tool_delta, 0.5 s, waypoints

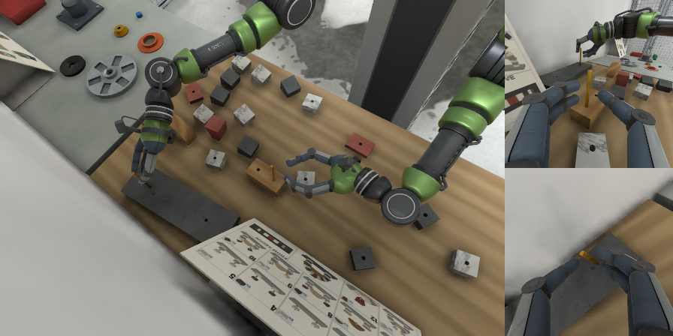R -355 637 289, -52 66 -54, -42 36 84, 26, tips 0 -22 146, 12 21 147, -12 21 147. L 11 643 276, -99 9 14, 14 0 99, 25, tips 0 22 146, 12 -21 147, -12 -21 147. Base. Camera 739, -12 91 41, 99 13 0

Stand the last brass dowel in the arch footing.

Rt500501500i500500500m500500500 L500499540501500500494t500497500i500503500m500503500 B500500500
